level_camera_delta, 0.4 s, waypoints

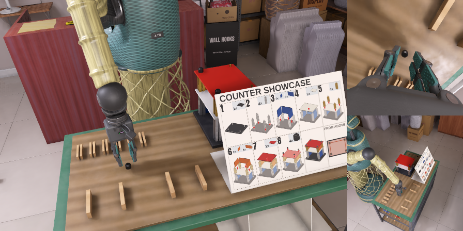R -210 647 734, 0 100 0, -93 0 -38, 36. Camera 1491, -4 56 83, 100 8 0

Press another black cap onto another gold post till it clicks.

R500517501500500500500
